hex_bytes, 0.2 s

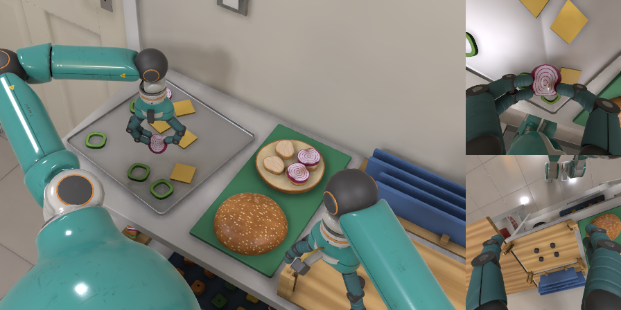R 185 885 521, 0 100 0, -63 0 78, 126, tips 0 -75 146, 12 74 147, -12 74 147. L -139 1082 1016, 0 100 0, 99 0 -14, 33, tips 0 28 130, 12 -23 131, -12 -22 131. Base. Camera 1168, 3 74 67, 100 -4 0

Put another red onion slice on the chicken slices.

80080080080080080000080080080080080080080080080081AA2A7FF8087FC7D0C43800800800800800800800800800800800800
